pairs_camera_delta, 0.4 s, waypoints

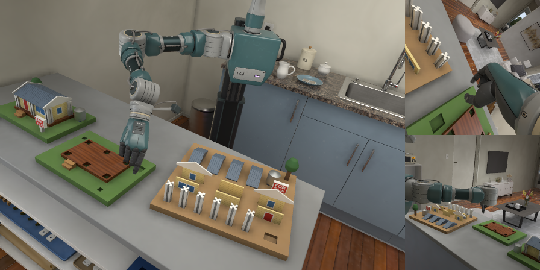R -201 90 871, -28 84 47, 12 52 -85, 19, tips 15 23 124, 15 71 126, 7 43 74, -10 40 66, -21 39 60. Base. Camera 1538, 15 -84 -53

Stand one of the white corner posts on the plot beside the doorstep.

position x=+108 y=+31 z=-21 rotation rx=-3.1 ry=+25.8 rz=+7.1 thumb thumb_x=+0 thumb_y=+0 thumb_z=+0 index index_x=+0 index_y=-1 index_z=+0 middle middle_x=-1 middle_y=+0 middle_z=+0 ring ring_x=+0 ring_y=+0 ring_z=+0 little little_x=+0 little_y=-1 little_z=+0 | base forward=+0 left=+0 turn_left=+0.0
